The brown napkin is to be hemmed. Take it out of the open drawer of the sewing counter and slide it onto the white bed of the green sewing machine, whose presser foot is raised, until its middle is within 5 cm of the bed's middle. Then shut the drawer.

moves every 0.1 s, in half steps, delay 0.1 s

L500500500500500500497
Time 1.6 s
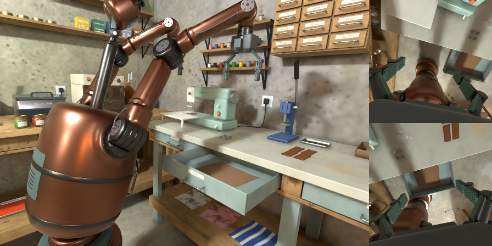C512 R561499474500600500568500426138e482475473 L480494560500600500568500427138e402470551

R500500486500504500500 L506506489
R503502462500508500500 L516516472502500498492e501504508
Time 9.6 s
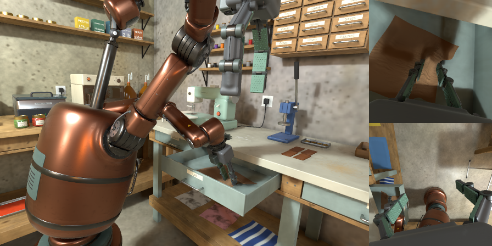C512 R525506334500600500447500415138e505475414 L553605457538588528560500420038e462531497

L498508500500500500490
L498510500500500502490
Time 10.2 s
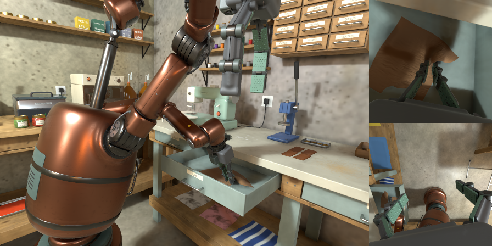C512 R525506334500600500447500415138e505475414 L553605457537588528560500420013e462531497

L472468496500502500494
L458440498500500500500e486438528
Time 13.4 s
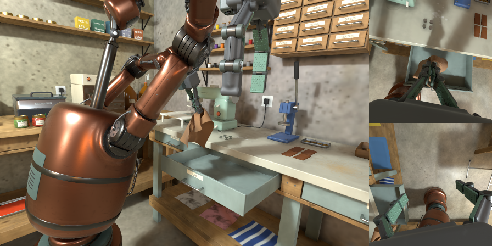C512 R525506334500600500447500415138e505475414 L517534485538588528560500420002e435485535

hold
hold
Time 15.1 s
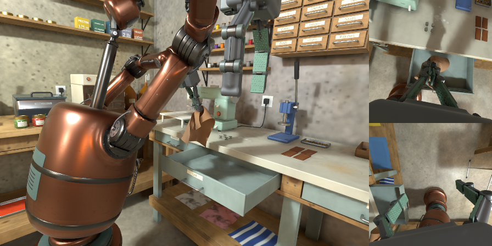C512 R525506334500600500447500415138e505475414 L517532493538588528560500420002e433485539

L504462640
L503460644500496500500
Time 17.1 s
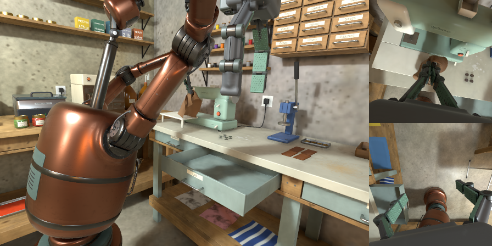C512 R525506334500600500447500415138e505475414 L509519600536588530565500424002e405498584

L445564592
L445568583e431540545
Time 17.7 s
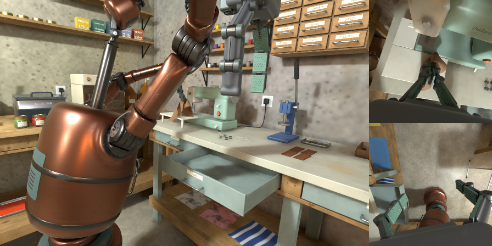C512 R525506334500600500447500415138e505475414 L497535621536588531565500424002e390507595

L447564568
L447560566
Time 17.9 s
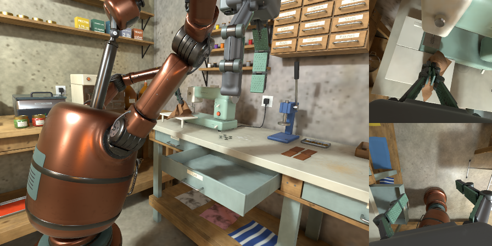C512 R525506334500600500447500415138e505475413 L493540626536588531565500424002e385510598

L449558564
L449554564
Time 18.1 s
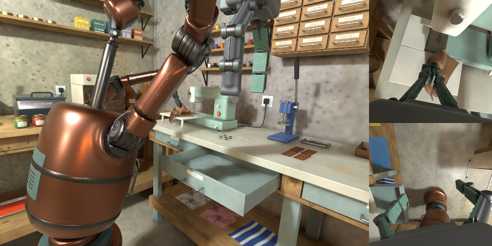C512 R525506334500600500447500415138e505475414 L490544630536588530565500424002e381512600

L451550562
L456546557
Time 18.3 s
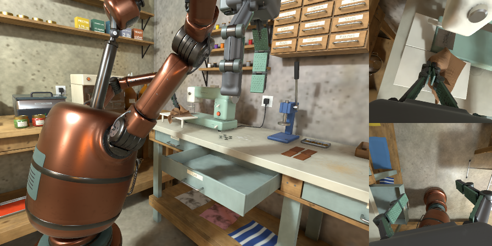C512 R525506334500600500447500415138e505475414 L485549636536588530565500424002e377515601

L464538546500500500511
L476524527
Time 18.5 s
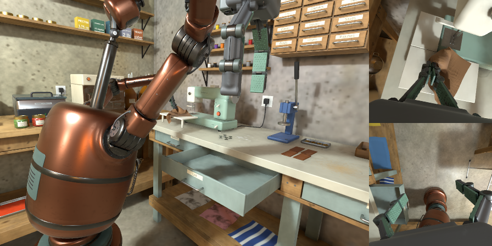C512 R525506334500600500447500415138e505475414 L482553641536588530565500424002e374517602

L489510505500500500522
L501502490
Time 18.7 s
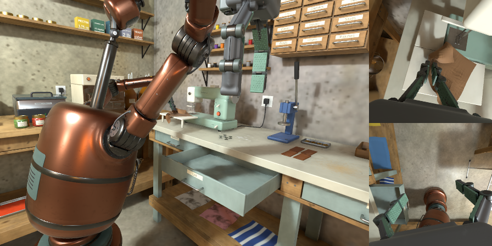C512 R525506334500600500447500415138e505475414 L480555643536588530565500424013e372519603

L507498481500500500522
L509498477
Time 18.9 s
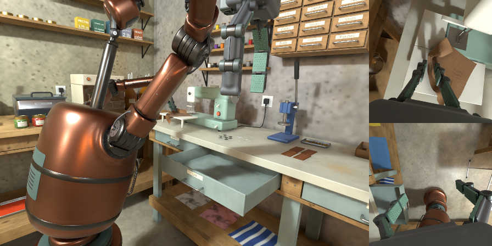C512 R525506334500600500447500415138e505475414 L480555642536588530565500424028e371519603

L511500477500500500521e504492497
L511500475
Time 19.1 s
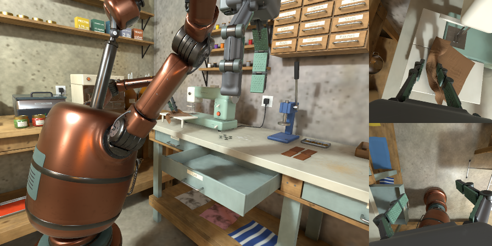C512 R525506334500600500447500415138e505475414 L481555641536588530565500424041e372519603

L511502475500500500521
L514504474
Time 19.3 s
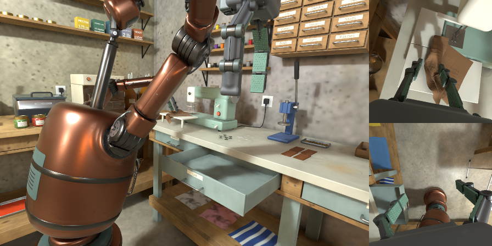C512 R525506334500600500447500415138e505475414 L482555639536588530565500424056e372518603

L514504474500500500519
L516504474
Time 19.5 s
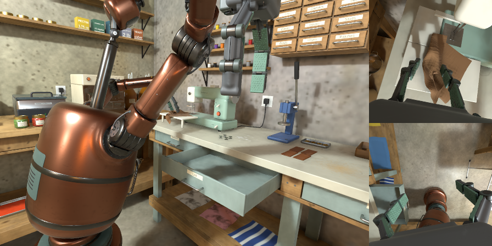C512 R525506334500600500447500415138e505475414 L483555637536588530565500424067e372518603

L516504474500500500522
L516506474
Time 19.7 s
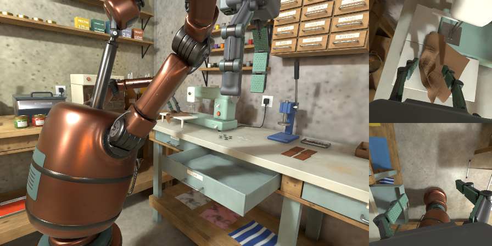C512 R525506334500600500447500415138e505475414 L484556635536588530565500424081e373518603

L513508476
L510516483
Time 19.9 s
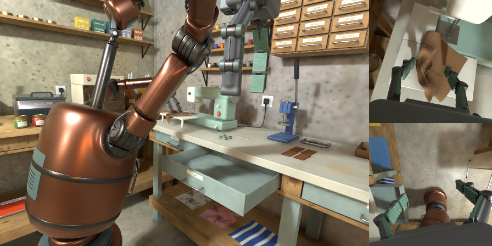C512 R525506334500600500447500415138e505475414 L485556633536588530565500424091e374518603

L509524493
L517524508500500498500
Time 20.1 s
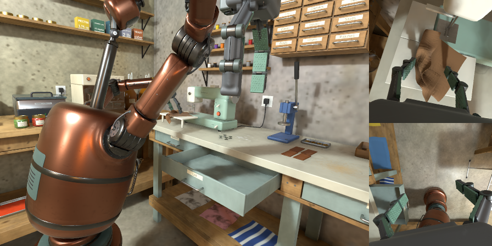C512 R525506334500600500447500415138e505475414 L486557631536588530565500424091e375518603

L529516524502500498500
L540506534503500496500e536500499
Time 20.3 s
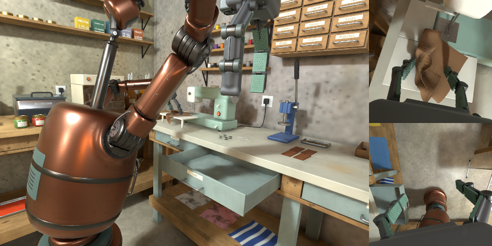C512 R525506334500600500447500415138e505475414 L487559632536588530565500424091e375519603

L545504538e543502498
L545504540503500496500
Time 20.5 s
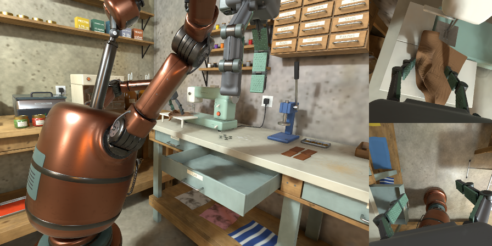C512 R525506334500600500447500415138e505475414 L490559634537588531565499424091e378519603

L539504538504500499500
L529504528504500499500
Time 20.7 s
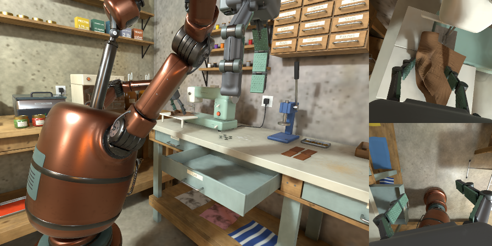C512 R525506334500600500447500415138e505475414 L494559637538587531565499424091e381519603

hold
hold
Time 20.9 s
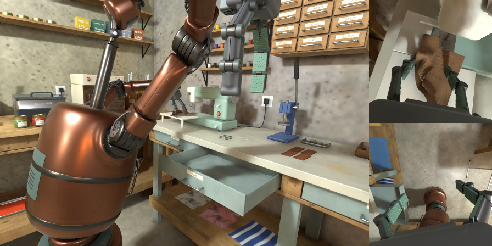C512 R525506334500600500447500415138e505475414 L496559639538587532565499424091e384520603

hold
hold
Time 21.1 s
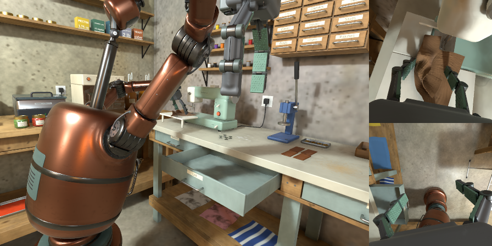C512 R525506334500600500447500415138e505475414 L497559640538587532565499424091e385520603

hold
hold
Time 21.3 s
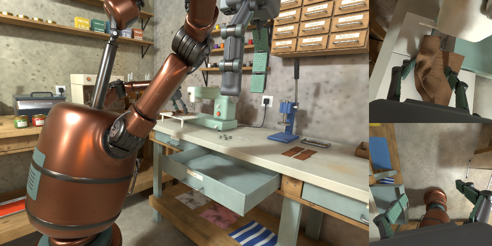C512 R525506334500600500447500415138e505475414 L497559640538587532565499424091e385520603

hold
hold
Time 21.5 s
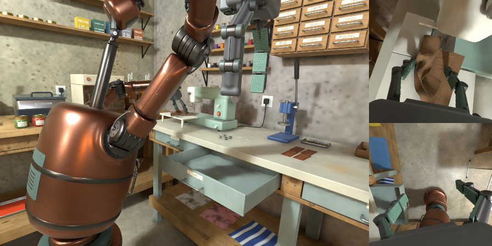C512 R525506334500600500447500415138e505475414 L497559640539587532565500424091e385520603

hold
hold
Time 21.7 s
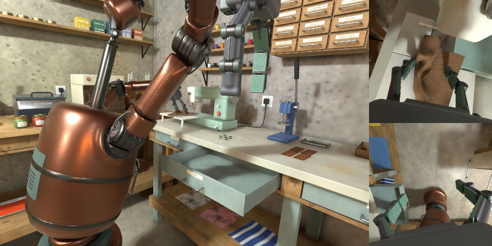C512 R525506334500600500447500415138e505475414 L497559640539587532565500424091e385520603

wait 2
R483506492500504500500 L494482497
R466514479500510500500 L487458490
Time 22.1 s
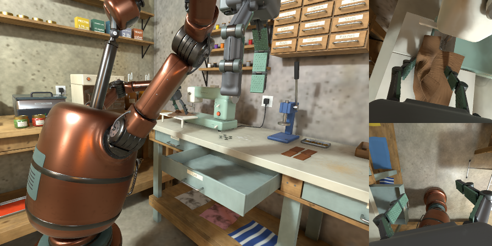C512 R525506334500600500447500415138e505475414 L497559640539587532565500424091e385520603

R440526464500518500500e508508483 L476430471
R418536451500524500500e518516474 L465412447500500500503
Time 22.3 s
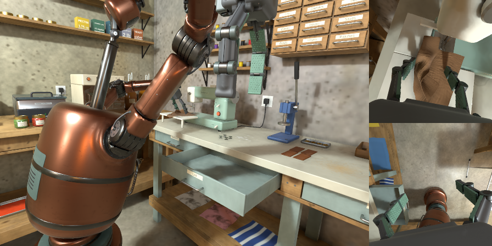C512 R523507333500600500444500417138e505475413 L496557639538587532565500424091e385520602

R403542443500528500500 L454416419
R393546441500530500500 L447430398498500502505e453460486
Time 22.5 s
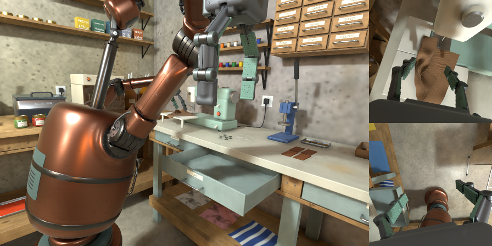C512 R516510329500600500439500421138e506476412 L493550635538586532565500424092e383517602

R387548443500530502500e517524452 L443448379497500504500e451462485
R382548444500530502500e515528446 L441456371e454464484
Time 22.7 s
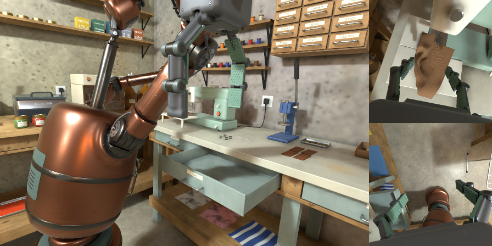C512 R508514324501600500433501426138e507477409 L489544627538587532565500424096e379514601

R382548446500530502500e511526445 L446464364495500505500e464466483
R382548450500532502500e502522442 L452472360493500507497
